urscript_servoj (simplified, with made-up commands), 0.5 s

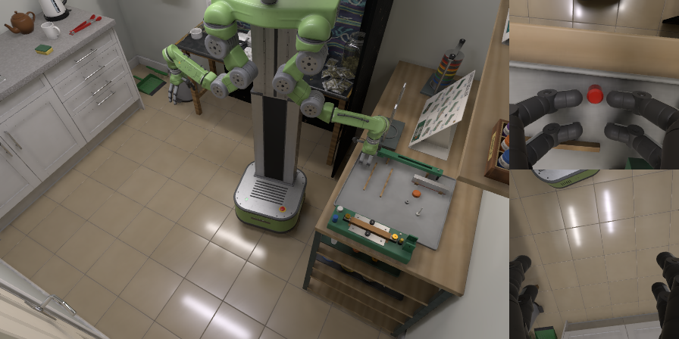R joints 101 -37 74 77 118 151 35, 21 -514 143, 0 0 -100, 95 -31 0, 126, tips 18 -74 147, 18 74 147, -18 74 147, -18 -74 147. L joints 91 -38 76 50 34 -106 -64, 76 529 9, 0 0 -100, -99 11 0, 21, tips 18 19 131, 18 -19 131, -18 -19 131, -18 19 131. Torso joints 787. Base. Camera 1272 403 1341, -57 -23 -79, -33 94 -4
right: servoj([1.7573, -0.6442, 1.2849, 1.3432, 2.0566, 2.6281, 0.6104])
right: rq_move(0)
right: set_thumb([0.018, -0.074, 0.147])
right: set_index([0.018, 0.074, 0.147])
right: set_middle([-0.018, 0.074, 0.147])
right: set_ring([-0.018, -0.074, 0.147])
left: servoj([1.5849, -0.6687, 1.3274, 0.8692, 0.5877, -1.8464, -1.1096])
left: rq_move(212)
left: set_thumb([0.018, 0.019, 0.131])
left: set_index([0.018, -0.019, 0.131])
left: set_middle([-0.018, -0.019, 0.131])
left: set_ring([-0.018, 0.019, 0.131])
set_torso([0.787])
set_base([0.000, 0.000, 0.0000])

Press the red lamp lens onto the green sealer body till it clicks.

left: rq_move(239)
left: set_thumb([0.018, 0.013, 0.130])
left: set_index([0.018, -0.012, 0.131])
left: set_middle([-0.018, -0.011, 0.130])
left: set_ring([-0.018, 0.011, 0.130])
set_base([0.000, 0.000, -0.0002])
